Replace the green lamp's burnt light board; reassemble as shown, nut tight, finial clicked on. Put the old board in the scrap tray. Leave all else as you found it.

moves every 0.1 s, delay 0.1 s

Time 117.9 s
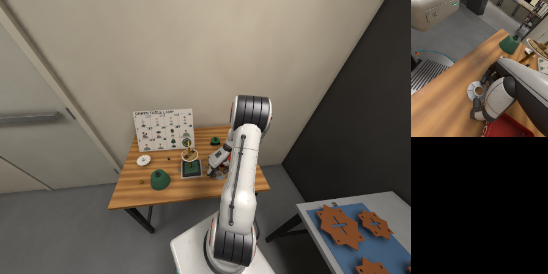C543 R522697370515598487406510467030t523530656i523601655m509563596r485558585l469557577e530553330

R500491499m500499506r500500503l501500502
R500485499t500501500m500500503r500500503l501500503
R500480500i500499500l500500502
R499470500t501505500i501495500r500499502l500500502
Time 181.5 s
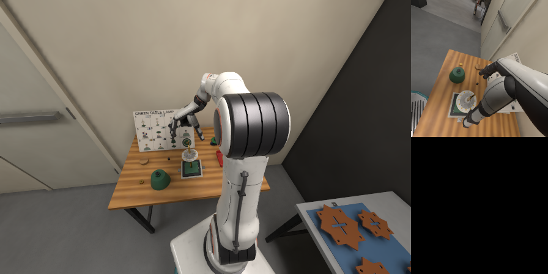C543 R475623383506598482403510520136t522485675i534648677m509648678r486557594l470555584e517534294

R505492505501498501500t499509501i500495501m500493500
R511485513502496501500t499515501i500489501m500487500
R520485525503494501500t500515501i500487501m500487501
R528491535503493501500t500512500i500489500m500487501
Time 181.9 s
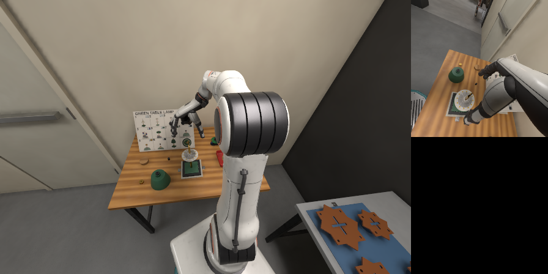C543 R477620386506598483402509518128t521493677i534642678m509642677r486557594l470555584e517535296

R532498541503493501500t500505500i500490499m500489500
R533503541503494501500t500505500i500492500m500495500
R533509541503495501500t500503500i500496500m500496500
R533513541503495501500t500504500i500500501m500499500
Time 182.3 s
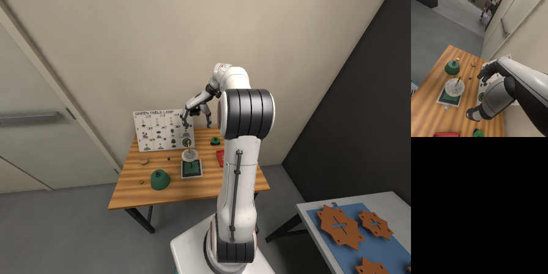C543 R490618402505599489400506508102t521504677i534628678m509628678r486557594l470555584e520540311

R531518539503495501500t500507500i500499500m500496499r500500498l500501498
R530522538503495501500t500501500i500500499m500499500r501500500l500501500
R529528536503495501500t500505500i500497500m500497500r500500498l500500499
R527532533504495501500t500497500i500500499m500501501r500500501l501500502
